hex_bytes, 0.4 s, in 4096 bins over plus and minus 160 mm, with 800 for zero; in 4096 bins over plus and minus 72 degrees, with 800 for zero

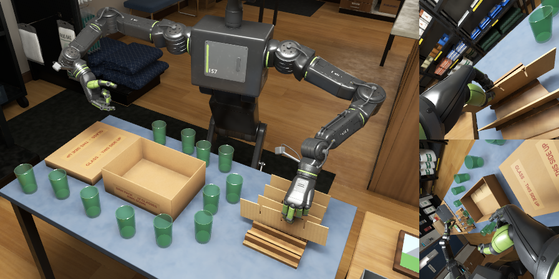R -325 683 1159, 94 0 -33, -11 94 -31, 43, tips 15 7 125, 15 87 125, 6 44 75, -10 40 66, -22 39 59. L 276 867 779, 2 100 -8, 50 6 86, 0, tips 15 -39 124, 24 -53 125, 6 -53 125, -10 -43 56, -22 -42 51. Base. Camera 981, 2 60 80, 100 -3 0

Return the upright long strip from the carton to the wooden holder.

8008008008008008008E8800800800800800800800800800800800800800800800806803882800800800FFF800800800800800800800800800800800800800800800800800800
